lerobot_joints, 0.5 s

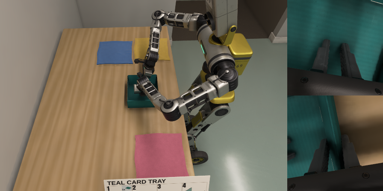R joints 80 36 -107 113 54 -70 88, 421 -119 44, 30 0 -95, -3 -100 0, 22. L joints 70 21 -97 87 81 -56 -25, 428 -15 17, -1 -35 -94, -100 2 0, 20. Torso joints 435. Base. Camera 484 864 1128, -4 -61 -79, -100 7 0
{"right_j1.pos": 79.6, "right_j2.pos": 36.4, "right_j3.pos": -107.5, "right_j4.pos": 112.6, "right_j5.pos": 54.2, "right_j6.pos": -70.1, "right_j7.pos": 87.8, "right_grip.pos": 20, "left_j1.pos": 70.4, "left_j2.pos": 21.1, "left_j3.pos": -97.4, "left_j4.pos": 87.2, "left_j5.pos": 80.9, "left_j6.pos": -56.3, "left_j7.pos": -25.4, "left_grip.pos": 18, "t1.pos": 435.1, "forward.pos": 0.0, "left.pos": 0.0, "turn_left.pos": 0.0}

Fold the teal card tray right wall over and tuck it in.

{"right_j1.pos": 76.9, "right_j2.pos": 37.3, "right_j3.pos": -111.9, "right_j4.pos": 118.8, "right_j5.pos": 33.6, "right_j6.pos": -72.8, "right_j7.pos": 99.9, "right_grip.pos": 18, "left_j1.pos": 69.5, "left_j2.pos": 20.4, "left_j3.pos": -97.9, "left_j4.pos": 85.7, "left_j5.pos": 80.6, "left_j6.pos": -55.7, "left_j7.pos": -26.0, "left_grip.pos": 18, "t1.pos": 433.2, "forward.pos": 0.0, "left.pos": 0.0, "turn_left.pos": 0.0}
